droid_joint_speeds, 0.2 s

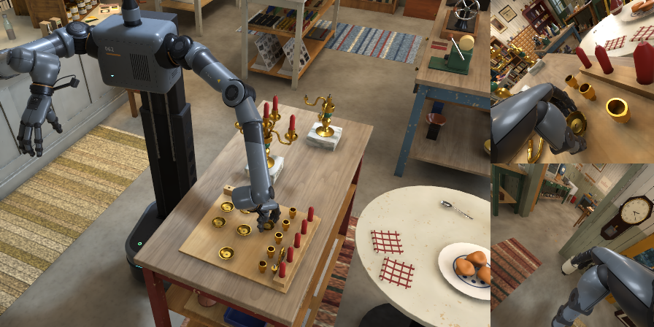R joints 79 44 -46 90 -124 92 -128, 605 -27 426, 0 0 -100, 100 0 0, 96, tips 17 -13 122, 29 106 123, 6 107 125, -18 107 121. L joints 52 71 -103 47 -83 76 -38, 385 613 26, -1 2 -100, 89 -45 -2, 48, tips 16 -9 123, 26 -73 125, 6 -73 125, -13 -40 66. Torso joints 794. Base. Camera 1471 830 1205, -75 -21 -63, -27 96 0

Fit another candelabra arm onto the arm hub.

[0.00, 0.00, 0.00, 0.00, 0.00, 0.00, 0.00, 0.00, 0.000, 0.000, 0.000, 0.000, 0.000, 0.000, 0.000, 0.000, 0.000, 0.000, 0.000, 0.000, 0.01, 0.01, 0.00, 0.02, 0.00, 0.01, 0.00, 0.68, 0.000, -0.025, -0.003, 0.000, 0.010, -0.002, 0.000, 0.008, -0.003, 0.000, 0.000, -0.005, 0.000, 0.000, 0.000, 0.00]
